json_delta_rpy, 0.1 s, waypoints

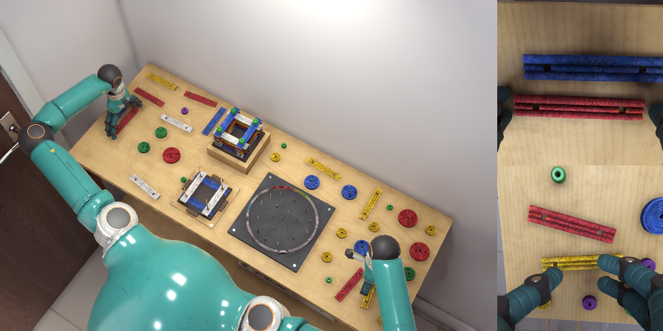R 371 -390 85, 1 0 -100, 99 15 1, 32, tips 0 -25 146, 12 24 147, -12 24 147. L 455 544 14, 0 1 -100, 100 -2 0, 126, tips 0 74 145, 12 -73 147, -12 -73 146. Base. Camera -188 -398 1612, 39 27 -88, 54 -84 -2

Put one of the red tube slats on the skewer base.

{"right": {"position": {"x": 0.6, "y": -1.0, "z": -0.6}, "thumb": {"thumb_x": 0.0, "thumb_y": -0.1, "thumb_z": 0.0}, "index": {"index_x": 0.0, "index_y": -0.6, "index_z": -0.1}, "middle": {"middle_x": 0.0, "middle_y": -0.5, "middle_z": -0.1}}, "left": {"position": {"x": -0.2, "y": 1.0, "z": -0.4}, "rotation": {"roll": 0.0, "pitch": 0.1, "yaw": 0.0}, "grip": 0.95, "thumb": {"thumb_x": 0.0, "thumb_y": -5.0, "thumb_z": 0.0}, "index": {"index_x": 0.0, "index_y": 4.0, "index_z": -1.0}, "middle": {"middle_x": 0.0, "middle_y": 5.0, "middle_z": 0.0}}, "base": {"forward": -0.1, "left": -0.2, "turn_left": 0.0}}
